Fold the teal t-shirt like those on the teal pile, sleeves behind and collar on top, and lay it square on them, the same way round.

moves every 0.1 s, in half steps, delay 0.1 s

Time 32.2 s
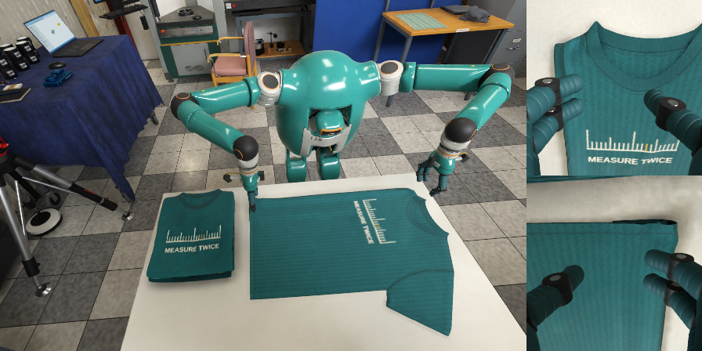C546 R480673388500600500494500600050t500465645i512533646m488533647e428611441 L634673398500600500506500400050t500534645i512467647m488466646e684606452

R505516440 L503516440
R505518432 L503518432
R505520428 L503520428
R506522426 L506522424e466518451
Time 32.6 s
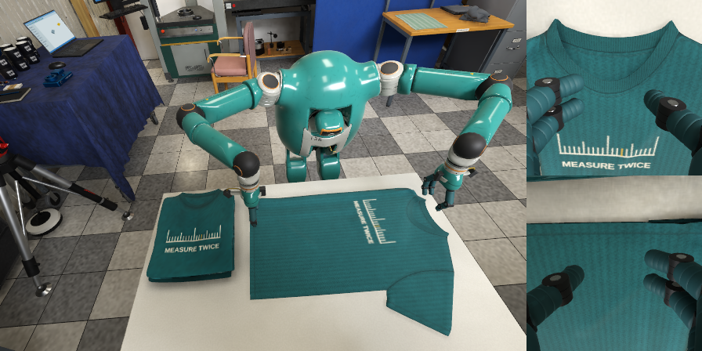C546 R481676374500600501494499600050t500465645i512533646m488533647e434617432 L635677384500600500506500400050t500534645i512467647m488466646e678611443

R506522424 L506520422e462514451
R504520424 L504518424
R504520426 L503520428
R505518432 L505518430
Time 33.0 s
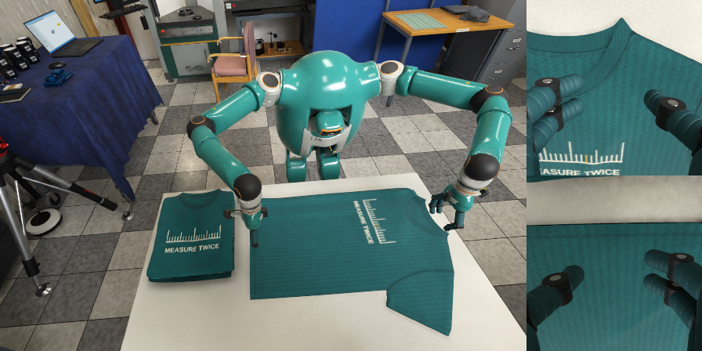C546 R482681358500600501494499600050t500465645i512533646m488533647e444622422 L636681367500600500506500400050t500534645i512467647m488466646e669615433

R505516438 L505516436
R504514446 L502514446
R501512456 L501512456
R502508476 L502508476
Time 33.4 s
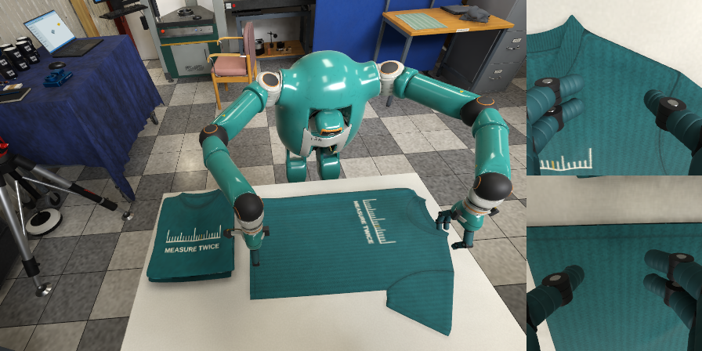C546 R483684346500600501494499600050t500465645i512533646m488533647e454625415 L636684355500600500506500400050t500534645i512467647m488466646e660618425

hold
R500498500
L500500500
hold
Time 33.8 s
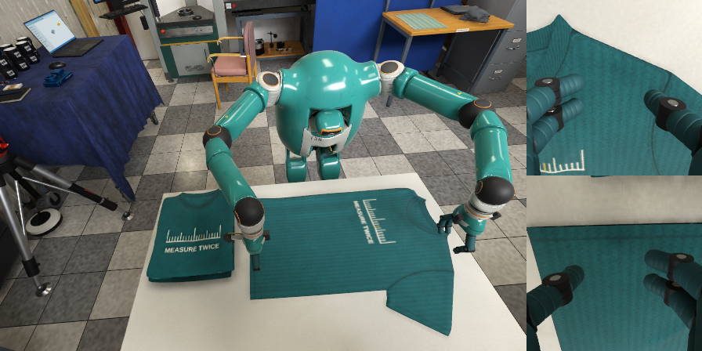C546 R483684345500600500494500600050t500465645i512533646m488533647e455625414 L637684354500600500506500400050t500534645i512467647m488466646e659619424

hold
hold
hold
L500498502
R500500502
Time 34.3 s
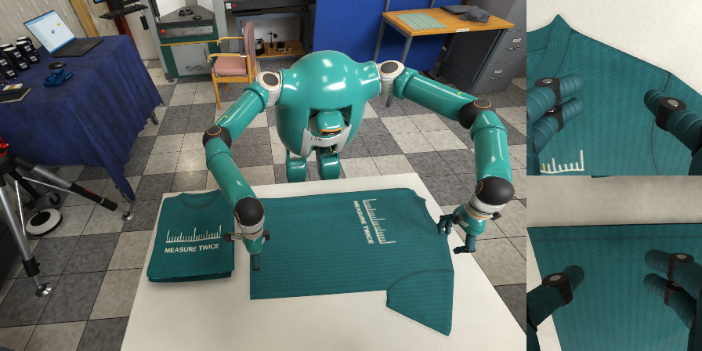C546 R483684345500600500494500600050t500465645i512533646m488533647e455625414 L637684354500600500506500400050t500534645i512467647m488466646e660619425

L500498500
hold
hold
hold
R500514502 L498514500
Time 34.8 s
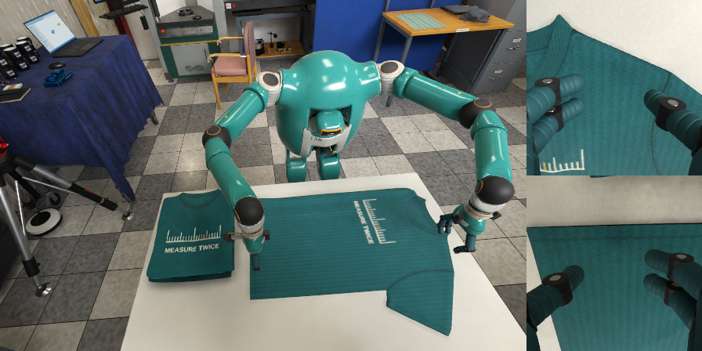C546 R483684345500600500494500600050t500465645i512533646m488533647e455625414 L637684354500600500506500400050t500534645i512467647m488466646e660619425

R500530504 L498530502
R500542504 L496544502
R500544504 L496544502
R500544506 L498544502
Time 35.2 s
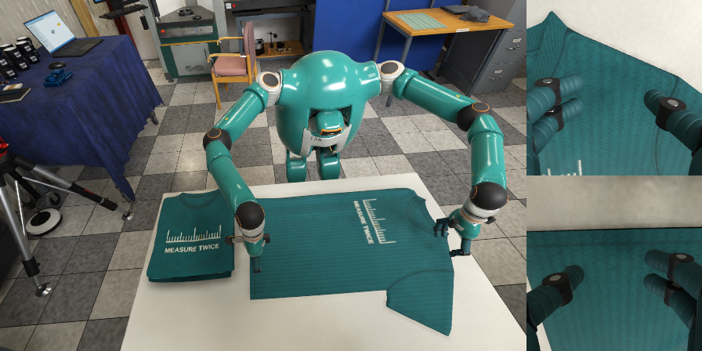C546 R483691346500600500494500600050t500465645i512533646m488533647e455627415 L636691354500600500506500400050t500534645i512467647m488466646e659621424

R500536506 L498536502
R502526502 L498526502
R502518500 L498518502
R500512500 L500512500
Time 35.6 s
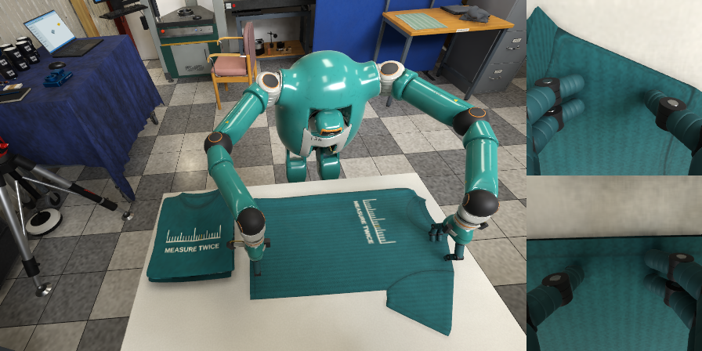C546 R483698346500600500494500600050t500465645i512533646m488533647e455631415 L635698354500600500506500400050t500534645i512467647m488466646e658625424

R498510500 L500508500
L500508500m500501500
hold
Rt500501500
R500508500
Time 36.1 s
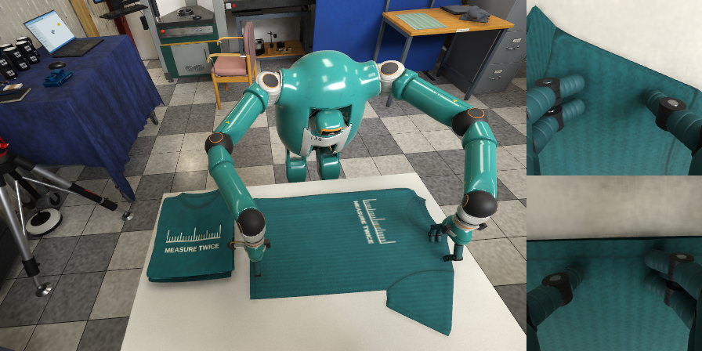C546 R483699346500600500494500600050t500465645i512533646m488533646e455632415 L635699355500600500506500400050t500534645i512467646m488467646e658626424

Rt500504500i500496500m500496500 L500506500500500500500t500496500i500504500m500504500
R498508504t500505500i500495500m500495500 L500506502t500495500
R498508506t500505500 L500506502i500504500m500504500
R498508506t500505500i500496500m500495500 L500506504t500495500i500504500m500504500
R498508506t500505500i500496500m500495500 L500506506t500495500i500504500m500504500
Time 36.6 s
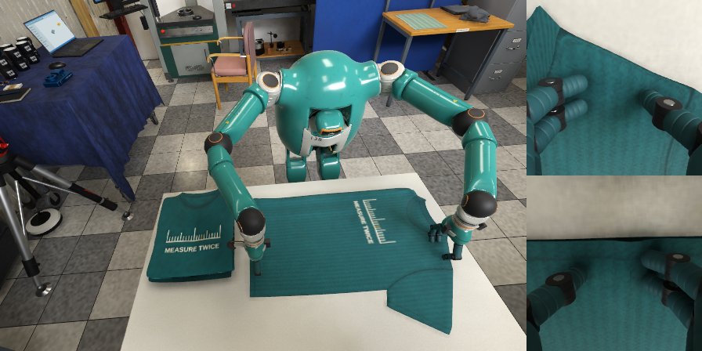C546 R483699347500600500494500600043t500469645i512529646m488529646e454632416 L635699355500600500506500400043t500530645i512471646m488470646e658626424

R498508506t500505500i500496500 L502506506t500495500i500504500m500504500
R499508508t500505500i500496500m500496500 L500506506t500495500i500504501m500504501
R499508508t500505500i500496500m500496500 L500504506t500495500m500504501
R498506506t500505500i500496500m500496500 L502504506t500495500i500504501m500504501
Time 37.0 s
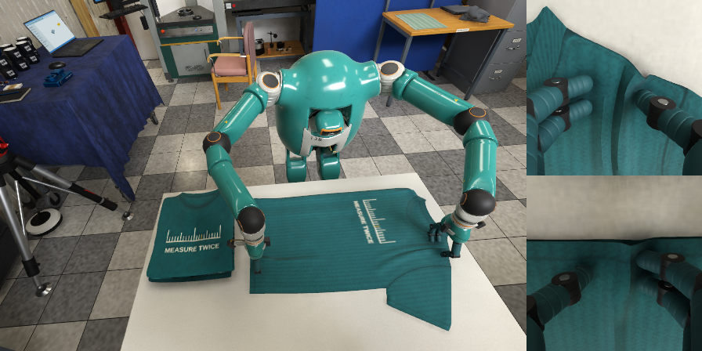C546 R483699348500600499494501600033t500475645i512525646m488524646e453631416 L635699357500600500506500400032t500524645i512475646m488475646e660626425

R498506506t500505500i500496500m500496500 L502506506t500495500i500504500m500504500
R499506508t500505500 L500506506t500495500i500505500m500505500
R499506508t500505500i500497501m500496501 L500506506t500495500i500504500
R497506508t500504500i500497501m500497501 L502504506t500495500i500504500m500504500
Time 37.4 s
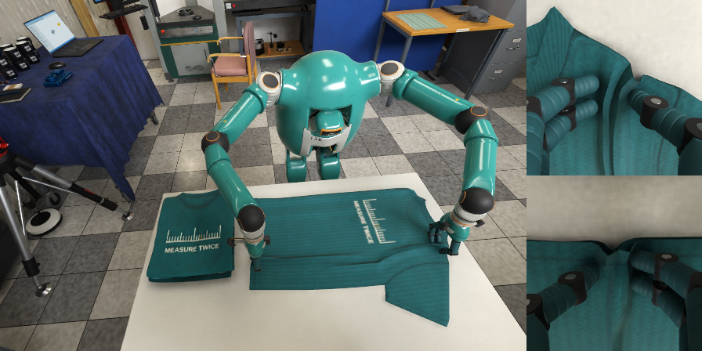C546 R483699350500600499494501600023t500480645i512520646m488520646e451631417 L635699358500600500506500400021t500518645i512481646m488480646e661625426

R497506508t500504501i500497501m500496501 L502504506t500495500i500504500m500504500
R499506508t500504500i500496500m500496500 L502504506t500495500i500504501m500504501
R499506508t500505500i500496500m500495500 L502504506t500495500
R497506508t500506500i500496500m500495500 L502504506t500495500i500504501m500504501
